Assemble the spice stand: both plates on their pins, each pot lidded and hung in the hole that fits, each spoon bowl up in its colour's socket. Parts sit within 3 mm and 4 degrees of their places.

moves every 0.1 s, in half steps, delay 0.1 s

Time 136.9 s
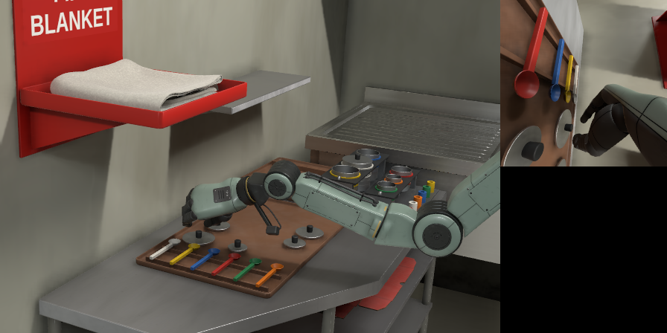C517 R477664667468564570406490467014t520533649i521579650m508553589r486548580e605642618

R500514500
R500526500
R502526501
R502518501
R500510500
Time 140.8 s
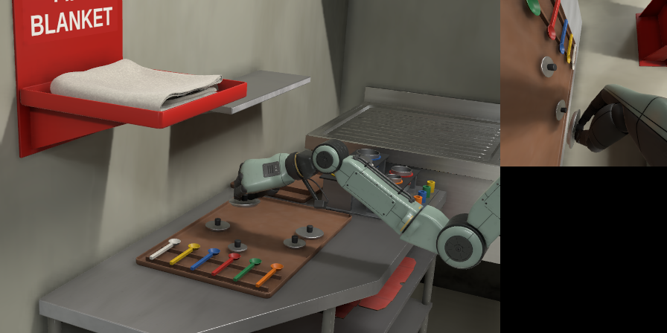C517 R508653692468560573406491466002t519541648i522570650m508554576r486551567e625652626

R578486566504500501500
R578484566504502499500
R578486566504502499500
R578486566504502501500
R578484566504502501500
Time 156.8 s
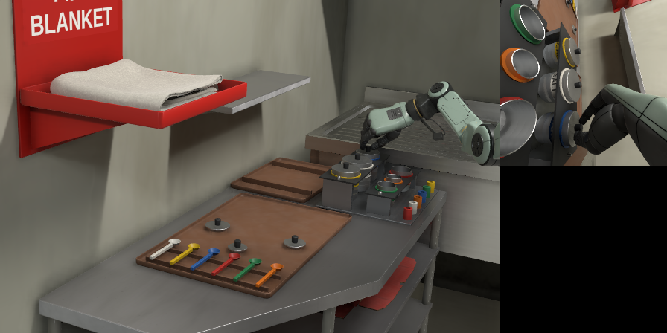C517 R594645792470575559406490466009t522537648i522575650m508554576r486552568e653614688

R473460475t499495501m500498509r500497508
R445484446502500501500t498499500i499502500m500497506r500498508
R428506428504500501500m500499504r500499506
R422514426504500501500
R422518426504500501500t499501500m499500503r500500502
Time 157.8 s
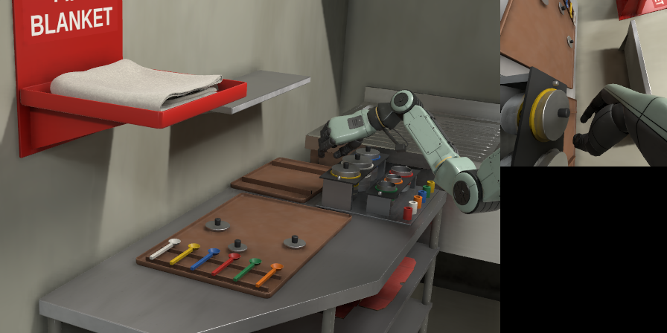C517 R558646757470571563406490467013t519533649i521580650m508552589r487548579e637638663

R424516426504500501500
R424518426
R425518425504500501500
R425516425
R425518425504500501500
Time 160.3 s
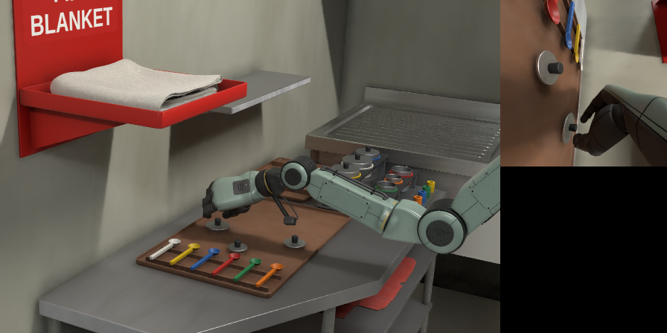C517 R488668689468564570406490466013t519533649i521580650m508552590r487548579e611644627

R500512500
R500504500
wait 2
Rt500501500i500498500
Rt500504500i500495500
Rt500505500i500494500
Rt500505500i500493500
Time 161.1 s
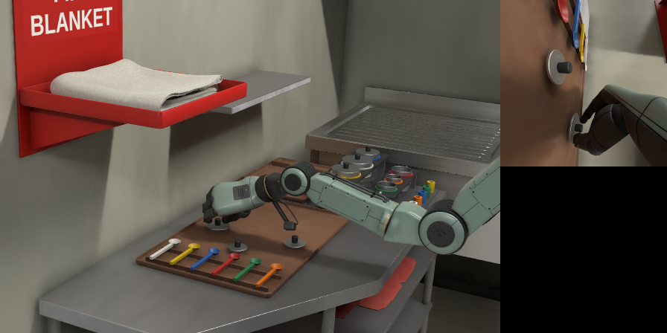C517 R488670689468564570406490466008t519536649i521576651m508552590r487548579e611644627

Rt500505500i501493500
Rt500505500i501493500
Rt500505500
Rt501503499i501495498m500500499
Rt501507498i501492497m500500497r500500497
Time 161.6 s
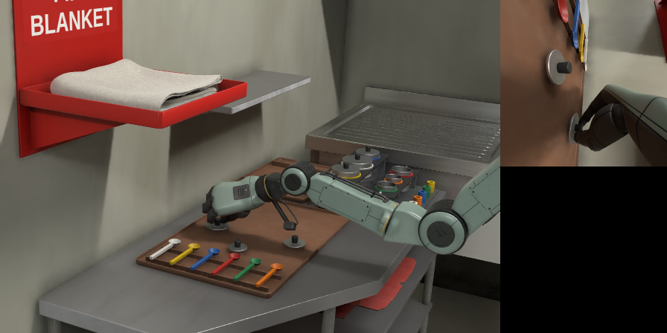C517 R488670689468564570406490466002t519540649i521570651m508552590r487548579e611644627

Rt501510496i502489496m500499496r500500496
Rm500500496
R500490500t501512497i502489497m500500496r500500497
R500476500m500500496r500500497
R500464500m500500496r500500497
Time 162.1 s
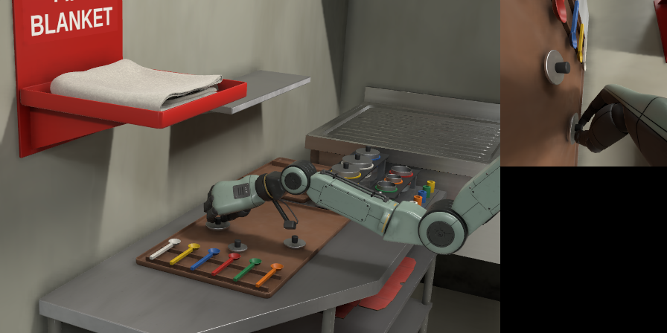C517 R488667689468564570406490466001t519540649i522569651m508552584r487548574e611644627

R500462500m500500496r500501497
R500472500m500500496r500501497
hold
Rt502511497m500500497r500501497
hold
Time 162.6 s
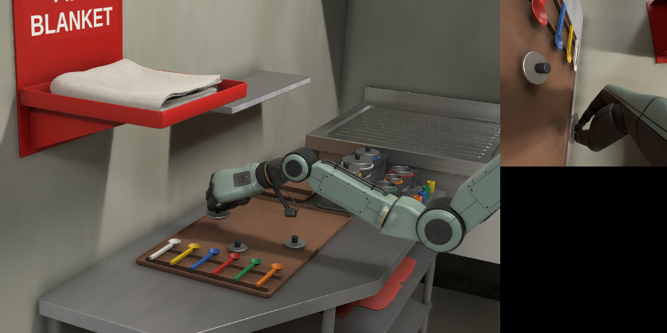C517 R488662689468564570406490466001t519540649i522569651m508552578r487550569e610643627

Rm500501498r500501498
R507484505
R518462510m500501499r500502499
R527436518
R534418523
R546416531
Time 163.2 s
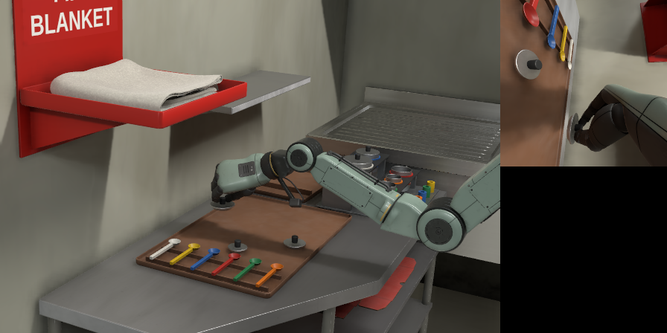C517 R492651691468564570406490466002t520540649i522569651m508554576r487552567e611643630

R556426539
R570448548
R580470556
R586488558500502500500
R587494559
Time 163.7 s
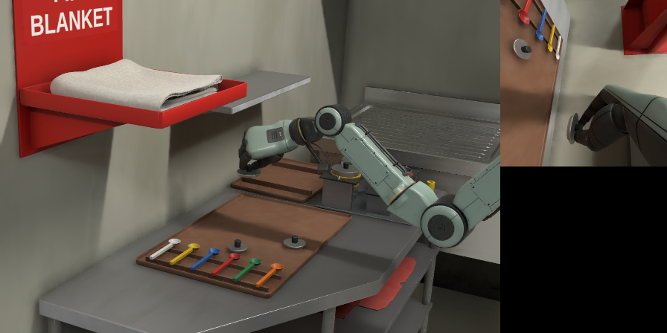C517 R511637704468564570407490466002t520540649i522569651m508554576r487552567e618645636

R587498560
R587498560
R587498559
R586500558500500500500
R586498558
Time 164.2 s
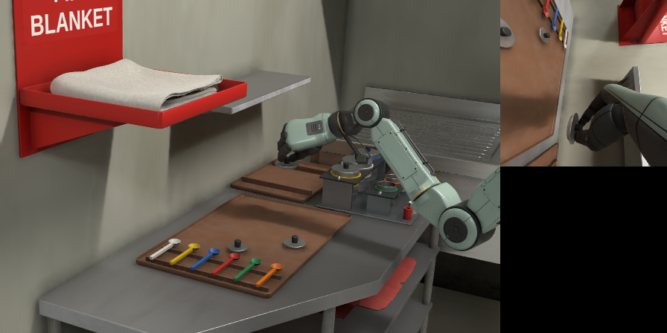C517 R535636720467563570406489466002t520540649i522569651m508554576r487552567e630648643

R587498559
R586498558498502499500
R586500558
R586498558500500500500
R586498558
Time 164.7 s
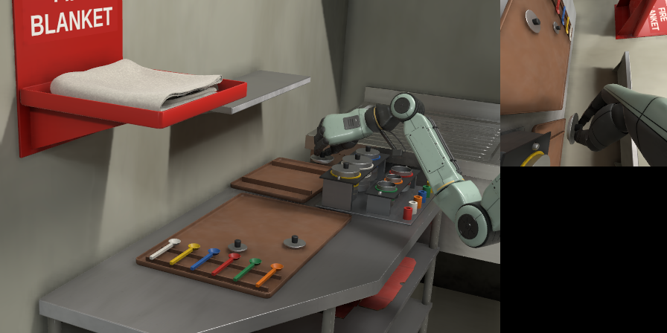C517 R559635736467564570407489466002t520540649i522569651m508554576r487552567e641649650

R586498558
R586498558
R586498558
R586498558499502502500
R586498556
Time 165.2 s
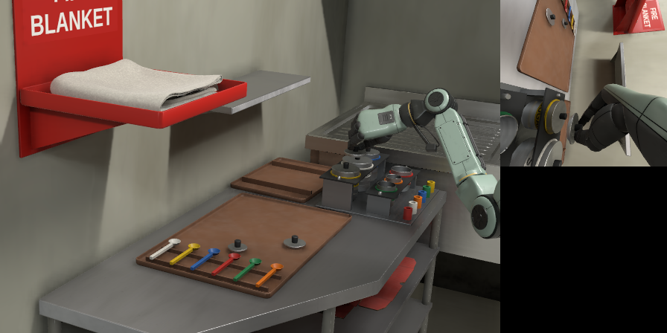C517 R583635752467563570407488466002t520540649i522569651m508554576r487552567e651646658

R586498556
R584506555
R580518556
R573538551
R567554545t503511496
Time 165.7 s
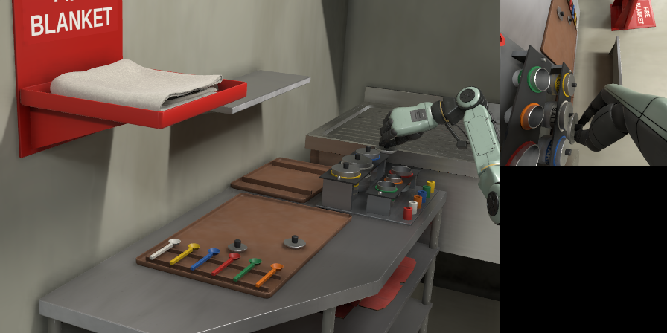C517 R606638768466563570407487466002t520540649i522569651m508554576r487552567e662641666

R552556533
R533546520
R518528510
hold
hold
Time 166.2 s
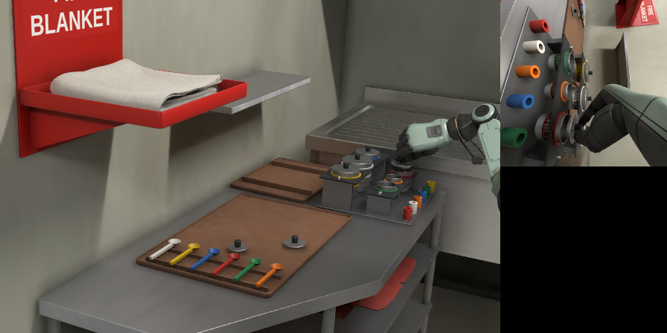C517 R617649775466563570407487466002t521541648i522570651m508554576r487552567e666641667

hold
R500504500501500496500
R499508502502500494500
R497512501
R498514499
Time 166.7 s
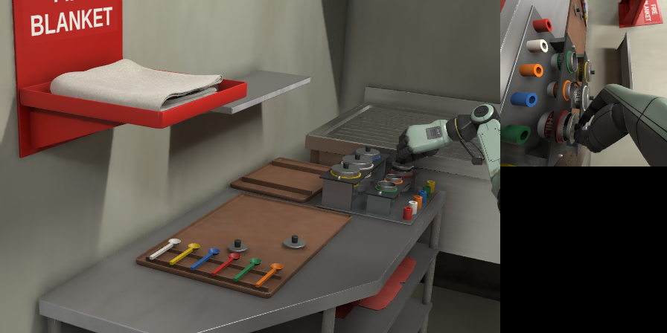C517 R616651775468563570406490467002t521541648i522570651m508554576r487552567e665641667

R501514498
R501512498t500511497
R500508500
hold
hold
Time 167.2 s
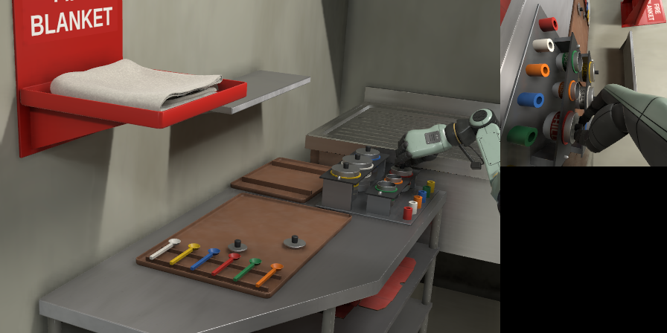C517 R616653775468563570406490467002t520540648i522570651m508554576r487552567e665642666

Rt501505499i501494498
Rt501500500i500499500
Rt500499500i500501500
hold
Rt500499500i500501500
Ri500501500
Rt500496500i499504500
Rt500495500
Rt501495500
Rt501496500i500501500
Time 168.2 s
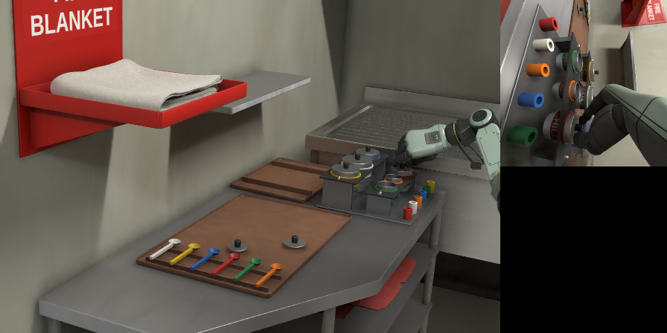C517 R616654775468563570406490467010t520535648i521575651m508554576r487552567e665642666

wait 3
Rt501500500
Rt502500500
hold
hold
R499478497t501496500i499505499m500499506r500498505
R494452492m500499505r500496508
R481434476t499498500i499504499m500499509r500497508
R467436456t499501501r500499506
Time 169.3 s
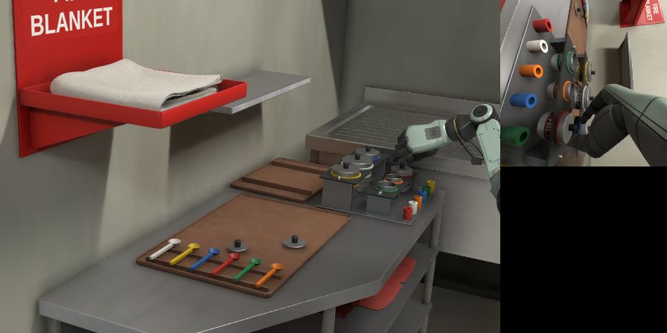C517 R615647773469563571406490467016t521530648i521579650m508553581r487549573e664641667

R452466436498498499500t499503500m500501505r500500504
R441500426496498499500i500499500m500500503r500500503
R438514423496500499500m500500503
R439516421496500499500r500500501
R440518419496498499500m500500502
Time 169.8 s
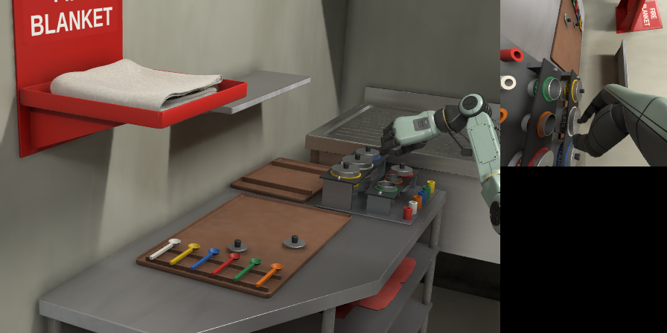C517 R601642754469566569406491467013t520533648i520579650m508552588r487549579e658649654

R439518421496498501500
R439518421494498500500
R439518421
R441518422496500499500
R441516422496500499500
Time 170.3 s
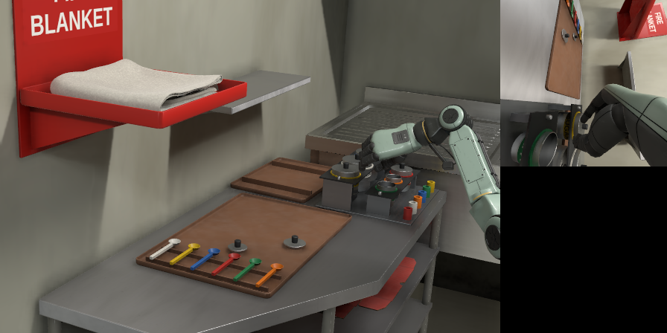C517 R584647732470568566406491467013t520533648i520579650m508552589r487549579e653656639

R439516421496498499500
R440518419496498499500
R441518420496498501500
R441516422496498501500
R439516421496498499500
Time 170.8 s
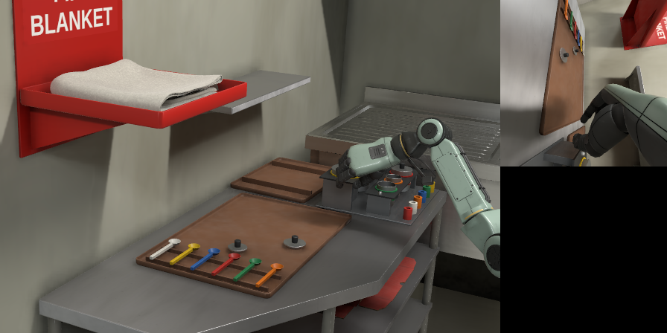C517 R567652709470571563406491467013t520533648i520579650m508552589r487549579e650660627

R439518421496500499500
R441518422496500501500
R441516420496498501500
R441516420496498499500
R441518422496498501500
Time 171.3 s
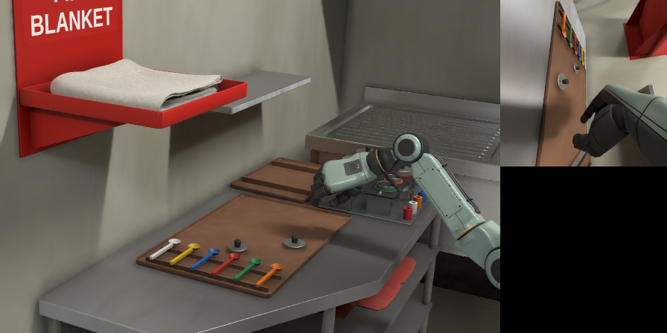C517 R550657687471574561406491467013t520533648i520579650m508552589r487549579e648661618

R441520422496498501500
R444520425496498499500
R457520442
R471520462497498501500
R486514480
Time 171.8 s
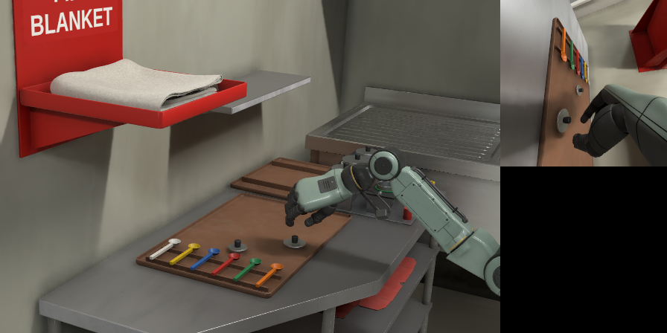C517 R536663668472576559406491467013t520533648i520579650m508552589r487549579e645662613

hold
hold
hold
R501514503
R503526503
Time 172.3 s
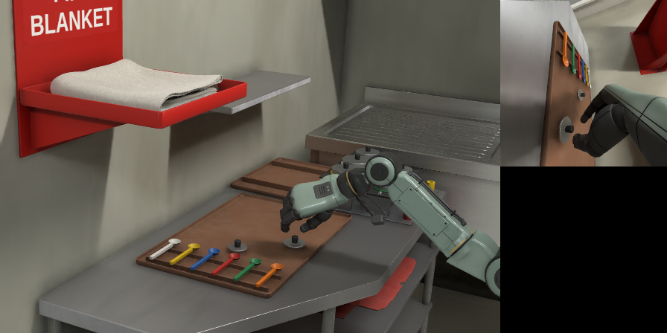C517 R535664666471576558406490466013t520533648i520579650m508552589r487549579e646662612

R501526503
R500518500
R500510500
hold
hold
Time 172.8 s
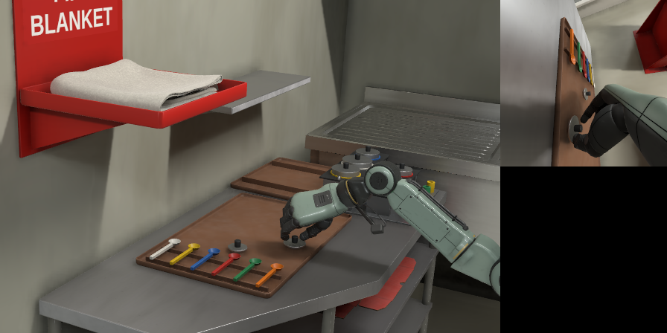C517 R535669666471576558406490466013t520533648i520579650m508552589r487549579e647662612

Rt500500501i500499500
Rt500503500i501496500
Rt500503500
Rt500505500i500496500
Ri500496500
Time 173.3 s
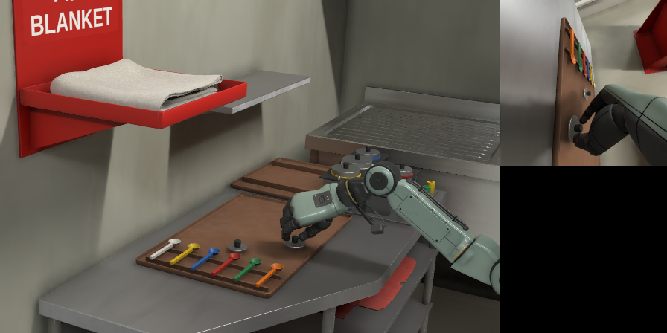C517 R535669666471576558406490466008t520536648i521576650m508552589r487549579e647662612

Rt500503500i500496500
Rt500504500i500495500
Rt500504500i500495500
Rt500501500i500497500
Rt500503499i500497499
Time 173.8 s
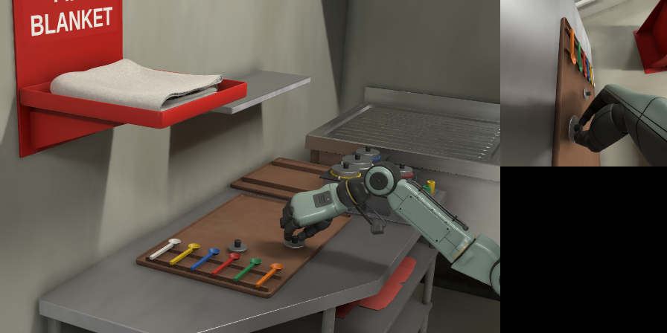C517 R535669666471576558406490466003t519539649i521571651m508552589r487549579e648662612

Rt501507498i501493497m500500497r500500497
Rt501510497i502491497m500499496
R500498500r500500496
R500486500t501510497i501491497m500500496r500500497
R500472500m500500496r500500497
R500464500m500500496r500500497
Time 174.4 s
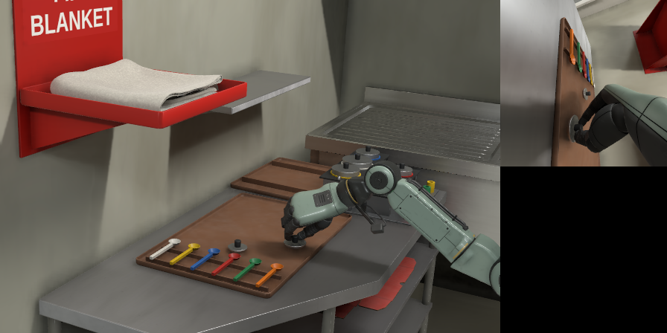C517 R535667666471576558406490466001t520541648i521570650m508552584r487549575e646662612

R500464500m500500496r500501497
R500476500
Rm500500496r500501497
hold
Rm500501497r500501497
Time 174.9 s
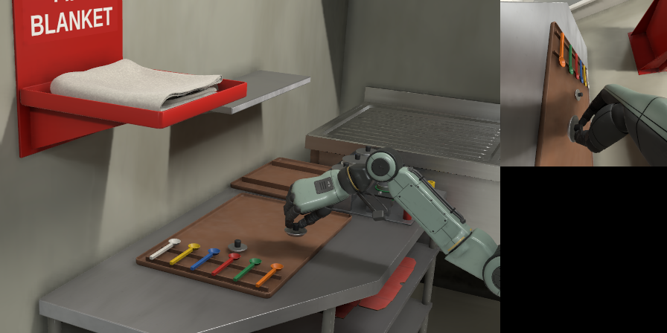C517 R535661666471576558406490466001t520540648i521570650m508552579r487550570e644661613

R501496503
R507478509
R517456519m500501499r500501499
R532440535
R546438550
